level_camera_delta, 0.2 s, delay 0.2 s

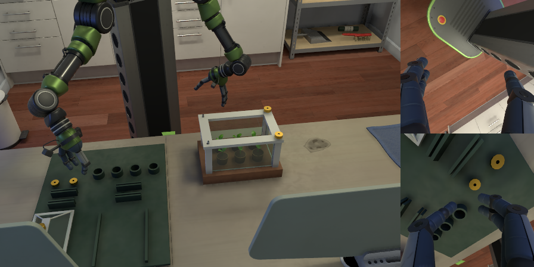R -417 813 846, 1 100 0, -82 1 58, 36, tips 0 -27 146, 12 26 147, -12 26 146. L 21 936 1438, -31 94 14, -86 -34 38, 126, tips 0 75 145, 12 -74 147, -12 -74 147. Base. Camera 1640, -2 63 78, 100 3 0

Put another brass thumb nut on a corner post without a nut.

R472511491500506501500t500500500i500500500m500501500 L500500500 B500500500
